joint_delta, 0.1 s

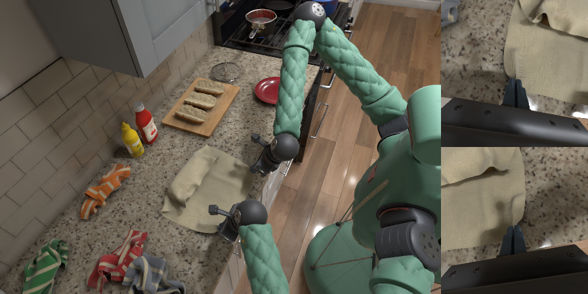R joints 129 19 -108 128 -91 77 -65, 572 72 479, 50 -8 -86, -15 -99 0, 2. L joints 123 75 -106 136 83 -76 54, 609 328 478, 50 -8 -86, -15 -99 1, 2. Torso joints 450. Base. Camera 411 681 1366, 27 -58 -76, -94 -33 -8

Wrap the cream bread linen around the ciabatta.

R505519518468551506441499 L518469513461554467484498 B500500500
